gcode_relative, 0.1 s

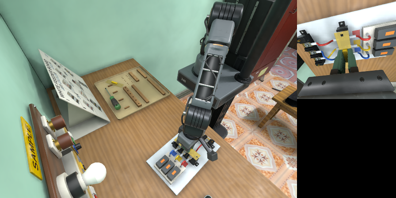R 481 276 881, 0 0 -100, 100 10 0, 11. Base. Camera 796 447 1484, -41 -56 -72, -81 58 0

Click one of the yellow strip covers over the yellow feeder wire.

G91 G1 X0.0 Y0.2 Z-2.6 A0.0 B0.0 C0.0 S0.4
